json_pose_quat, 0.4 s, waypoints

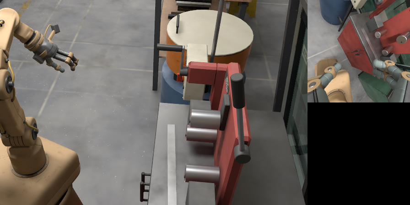R 276 -35 1209, 38 -50 -78, -8 -86 51, 58, tips 0 -41 120, 10 31 112, -10 31 112. Camera -422 -660 1891, 67 31 -67, 45 -89 3
{"arm": {"position": [0.276, -0.035, 1.209], "rotation": [0.266, 0.943, 0.013, 0.197], "gripper": 0.058, "thumb": [0.000, -0.041, 0.120], "index": [0.010, 0.031, 0.112], "middle": [-0.010, 0.031, 0.112]}}

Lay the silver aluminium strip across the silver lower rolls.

{"arm": {"position": [0.316, -0.105, 1.164], "rotation": [0.219, 0.970, 0.048, 0.095], "gripper": 0.050, "thumb": [0.000, -0.038, 0.115], "index": [0.010, 0.030, 0.109], "middle": [-0.010, 0.030, 0.109]}}
